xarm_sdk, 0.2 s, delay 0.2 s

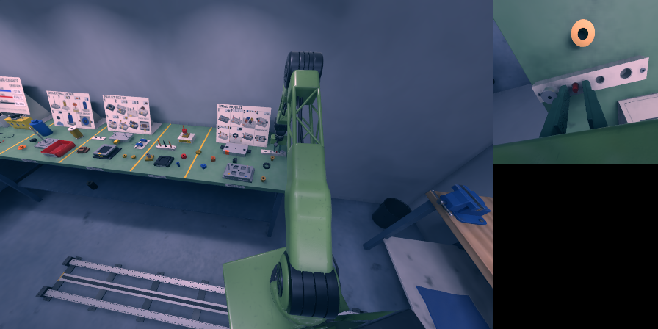R 876 -263 26, 0 0 -100, 38 92 0, 24. Base. Camera 19 176 858, 67 -16 -72, -23 -97 0
arm.set_servo_cartesian([875.8, -263.1, 26.2, 179.8, -0.1, 157.5])
arm.set_gripper_position(197)
base.move(0.0, 0.0, 0.0)

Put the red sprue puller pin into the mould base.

arm.set_servo_cartesian([875.9, -263.0, 21.5, 179.8, 0.0, 157.5])
arm.set_gripper_position(0)
base.move(0.1, 0.0, 0.0)
